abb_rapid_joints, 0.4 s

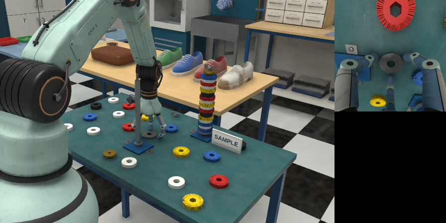R joints -16 47 97 -5 28 41, 484 146 15, 1 0 -100, 93 -37 1, 66, tips 0 -39 147, 35 21 146, -37 22 147. Torso joints 279. Base. Camera -340 -626 612, 70 58 -41, 65 -76 2
MoveAbsJ [-15.8,47.2,96.6,-4.6,28.4,41.1], vmax, fine, tool0;
g_MoveTo 66.4;
Set_thumb [0.0,-39.4,146.8];
Set_index [35.4,20.6,146.4];
Set_middle [-37.5,21.9,146.6];
Set_torso [278.9];
Set_base [0.0,0.0,0.0];

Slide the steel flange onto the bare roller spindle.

MoveAbsJ [-15.8,47.6,96.5,-4.3,28.1,40.5], vmax, fine, tool0;
g_MoveTo 49.7;
Set_thumb [0.0,-29.9,146.8];
Set_index [32.1,18.1,146.4];
Set_middle [-27.2,15.7,146.5];
Set_base [0.1,0.2,0.0];
